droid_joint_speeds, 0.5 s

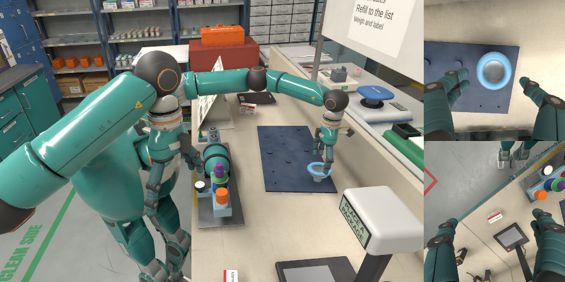R joints 104 70 -52 104 116 -115 -24, 384 -214 325, 0 0 -100, 0 100 0, 126, tips 0 -75 146, 12 74 147, -12 74 147. L joints 92 55 -78 55 -83 89 -44, 597 327 100, -1 0 -100, 45 -90 0, 89, tips 0 54 145, 12 -52 147, -12 -52 147. Torso joints 482. Base. Camera 671 -517 694, -45 71 -54, 86 51 -5

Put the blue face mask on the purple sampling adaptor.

[0.00, 0.00, 0.00, 0.00, 0.00, 0.00, 0.00, 0.00, 0.000, 0.000, 0.000, 0.000, 0.000, 0.000, 0.000, 0.000, 0.000, -0.04, -0.02, -0.01, -0.01, -0.01, -0.04, 0.01, 0.30, 0.000, 0.000, 0.000, 0.000, 0.000, 0.000, 0.000, 0.000, 0.000, 0.000, 0.000, 0.000, 0.000]
